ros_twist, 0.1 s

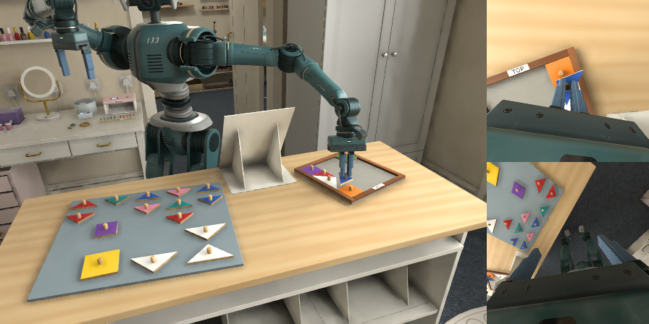R 416 18 405, 0 0 -100, 0 -100 0, 110. L 73 781 75, 22 14 -97, 52 -85 0, 11. Base. Camera 1074 1006 613, -76 -47 -45, -51 86 -4

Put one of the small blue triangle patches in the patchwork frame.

right_twist: {linear: {x: 0.000, y: 0.000, z: 0.000}, angular: {x: 0.00, y: 0.00, z: 0.00}}
right_gripper: {position: 0.110}
left_twist: {linear: {x: -0.089, y: -0.044, z: -0.015}, angular: {x: 0.05, y: -0.04, z: -0.35}}
left_gripper: {position: 0.000}
cmd_vel: {linear: {x: 0.000, y: 0.000}, angular: {z: 0.00}}
